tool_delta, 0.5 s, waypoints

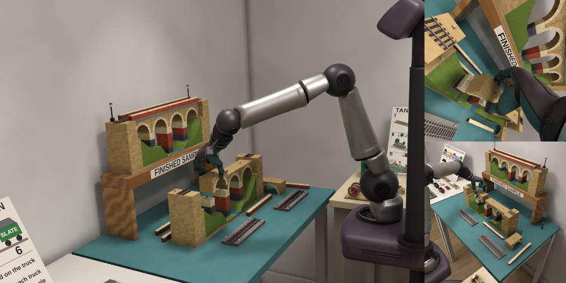R -28 465 1514, 21 91 34, -86 0 52, 45, tips 15 16 124, 24 76 125, 7 76 125, -11 42 56, -22 42 51. Camera 643, -1 23 97, 100 6 0

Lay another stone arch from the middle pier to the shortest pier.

R499512515499500500485t501521496i499490498m500489497r500500500l500500500
